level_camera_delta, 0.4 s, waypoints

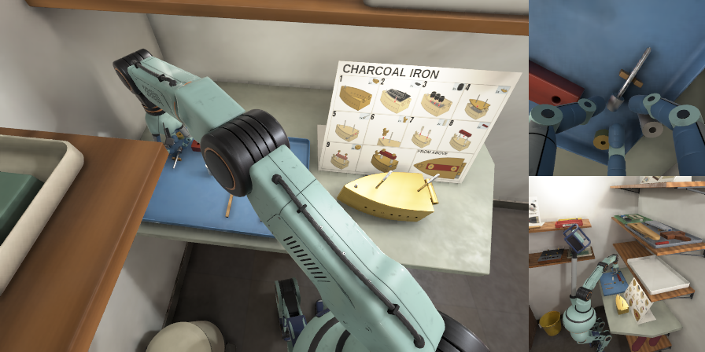R -273 561 452, -1 100 1, -99 -1 11, 28, tips 0 -22 147, 20 11 147, -19 11 146. Base. Head -7 59. Camera 597, 0 86 52, 100 0 0

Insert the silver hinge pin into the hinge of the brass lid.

R499517500500499500499t500500500i500500500m500500500
